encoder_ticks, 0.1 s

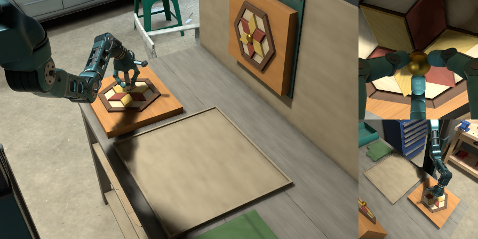R joints -54 42 64 -25 -74 -141, 454 434 87, 0 0 -100, -97 -25 0, 25, tips 0 -21 152, 18 11 152, -18 10 152. Torso joints 695. Base. Camera 43 -1060 1098, 31 72 -62, 90 -43 -6
1437,2526,2776,1764,1201,442,25,0,-21,152,18,11,152,-18,10,152,695,0,0,2048

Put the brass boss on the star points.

1434,2527,2752,1765,1224,446,10,0,-14,150,9,5,148,-10,6,148,695,0,0,2048
